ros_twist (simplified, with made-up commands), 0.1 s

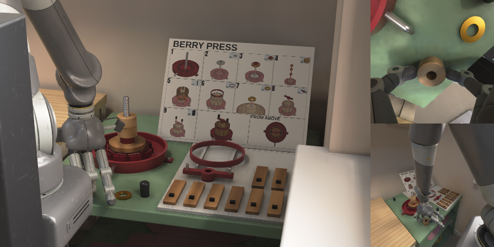R 415 33 15, -1 -1 -100, -82 -58 2, 49, tips 0 -39 161, 30 124 157, 0 34 161, -30 125 157. Base. Camera -818 -510 683, 91 22 -36, 24 -97 1

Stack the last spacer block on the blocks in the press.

twist: {linear: {x: 0.000, y: 0.000, z: 0.000}, angular: {x: 0.00, y: 0.00, z: 0.00}}
gripper: {position: 0.031}
thumb: {thumb_x: 0.000, thumb_y: 0.022, thumb_z: -0.006}
index: {index_x: 0.000, index_y: -0.022, index_z: 0.017}
middle: {middle_x: 0.000, middle_y: -0.024, middle_z: -0.007}
ring: {ring_x: 0.000, ring_y: -0.022, ring_z: 0.017}
cmd_vel: {linear: {x: 0.000, y: 0.000}, angular: {z: 0.00}}
